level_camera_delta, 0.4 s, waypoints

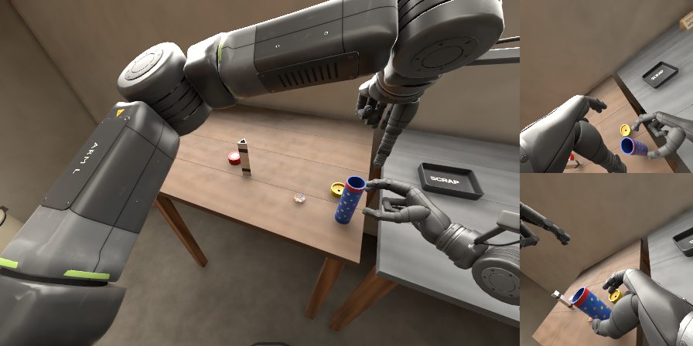R 224 386 286, -90 21 38, 38 0 92, 57, tips 15 11 124, 24 84 126, 6 84 125, -10 40 66, -22 39 60. L 203 237 307, 0 100 0, -38 0 -92, 96, tips 15 12 123, 23 -106 124, 6 -106 125, -10 -40 66, -22 -39 59. Base. Head 23 36. Camera 483, -5 71 71, 100 7 0

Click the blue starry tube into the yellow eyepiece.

R471508513500500500490t500506500i500494500m500494500r500501500l501500499 L500500500500500500500t500500500i499500500m500500500r500500500l500500500 B500500500
